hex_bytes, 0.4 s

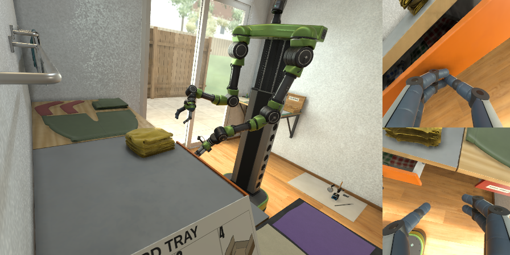R -18 486 1401, -48 80 -36, -78 -20 59, 60, tips 0 -39 146, 12 38 147, -12 38 147. L 90 641 1127, -68 54 -50, -11 59 80, 0, tips 0 5 143, 12 -3 144, -12 -4 146. Base. Camera 1382, 4 36 93, 99 -12 0

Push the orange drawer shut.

8008008008008008008628008008008008008008008008008727958F0800800800FFF800800800800800800800800800800800800
